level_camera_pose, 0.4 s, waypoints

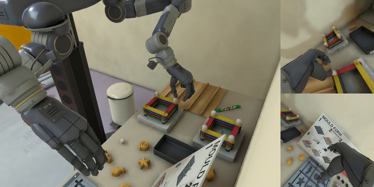R -155 344 280, 0 100 0, 90 0 -43, 96, tips 15 -12 123, 21 106 124, 4 106 125, -13 107 122, -28 104 102. L 132 508 673, -2 100 0, -88 -2 48, 23, tips 15 -28 125, 24 -66 125, 7 -66 126, -10 -40 66, -21 -39 59. Base. Camera 1397, -4 58 81, 100 7 0
R461586320500600500590500457096t500500500i500500500m500500500r500500500l500500500 L533627418498600500412498548023t500500500i500500500m500500500r500500500l500500500 B500500500

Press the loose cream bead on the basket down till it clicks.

R462586320500600500590500457096 L528629421500600500412500548025t501501501
